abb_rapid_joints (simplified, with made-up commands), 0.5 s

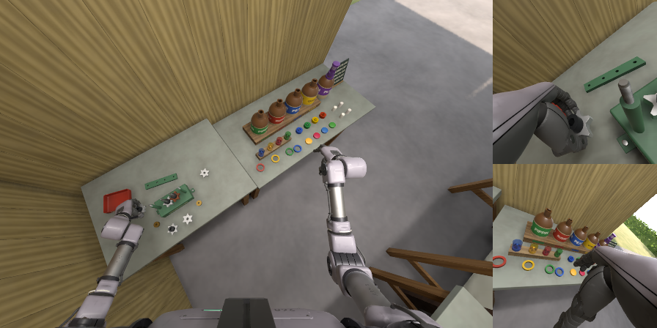R joints 5 15 100 13 -68 3, 514 -351 219, 0 0 -100, 100 0 0, 96, tips 15 -12 123, 26 105 124, 5 106 125, -16 106 122, -40 102 103. L joints -25 34 82 2 -31 56, 307 555 73, 0 -1 -100, -82 -57 0, 39, tips 15 -20 124, 23 -74 125, 5 -75 125, -13 -69 122, -33 -69 110. Torso joints 706. Base. Camera 216 0 954, 36 0 -93, 0 -100 0
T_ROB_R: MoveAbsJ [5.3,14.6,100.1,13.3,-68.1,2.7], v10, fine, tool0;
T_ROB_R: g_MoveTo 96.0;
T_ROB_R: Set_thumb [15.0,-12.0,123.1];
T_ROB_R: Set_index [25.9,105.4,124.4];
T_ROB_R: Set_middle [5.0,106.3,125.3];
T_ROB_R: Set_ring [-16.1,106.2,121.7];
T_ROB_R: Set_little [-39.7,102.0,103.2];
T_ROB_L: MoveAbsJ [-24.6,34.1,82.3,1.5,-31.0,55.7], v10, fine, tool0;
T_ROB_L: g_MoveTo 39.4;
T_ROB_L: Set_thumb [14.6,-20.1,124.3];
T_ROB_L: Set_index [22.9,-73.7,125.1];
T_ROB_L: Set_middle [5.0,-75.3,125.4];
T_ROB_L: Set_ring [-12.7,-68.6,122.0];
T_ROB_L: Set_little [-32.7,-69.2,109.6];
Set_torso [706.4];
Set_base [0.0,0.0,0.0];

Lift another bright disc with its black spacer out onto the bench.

T_ROB_R: MoveAbsJ [5.4,14.6,100.1,13.3,-68.1,2.7], v10, fine, tool0;
T_ROB_L: MoveAbsJ [-16.7,27.9,66.5,-1.6,-21.9,51.1], v150, fine, tool0;
T_ROB_L: g_MoveTo 24.4;
T_ROB_L: Set_thumb [15.9,-35.3,121.2];
T_ROB_L: Set_index [22.0,-65.7,123.5];
T_ROB_L: Set_middle [5.0,-67.7,123.5];
T_ROB_L: Set_ring [-12.9,-68.5,122.0];
T_ROB_L: Set_little [-33.1,-69.0,109.6];
Set_base [-0.1,-0.1,0.0];
